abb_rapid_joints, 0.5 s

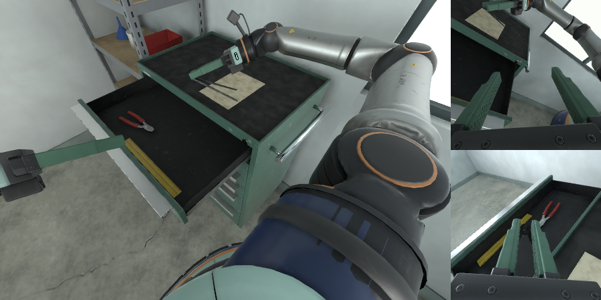R joints 88 87 -92 92 -27 48 -53, 505 -357 239, 59 72 -38, 63 -70 -35, 17. L joints 48 21 -36 110 -82 69 9, 373 -69 288, -14 -95 -29, -77 -8 63, 80. Torso joints 374. Camera 92 -54 535, 43 -44 -79, -72 -69 0
T_ROB_R: MoveAbsJ [88.3,86.7,-92.4,91.6,-26.9,47.8,-52.5], vmax, fine, tool0;
T_ROB_R: g_MoveTo 16.8;
T_ROB_L: MoveAbsJ [48.3,20.5,-35.6,110.1,-81.6,69.2,9.0], vmax, fine, tool0;
T_ROB_L: g_MoveTo 80.0;
Set_torso [373.8];

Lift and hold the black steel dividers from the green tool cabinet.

T_ROB_R: MoveAbsJ [83.9,92.1,-92.2,112.2,-5.7,35.6,-55.6], vmax, fine, tool0;
T_ROB_R: g_MoveTo 0.0;
T_ROB_L: MoveAbsJ [42.7,7.6,-35.8,91.8,-71.8,68.1,-11.1], vmax, fine, tool0;
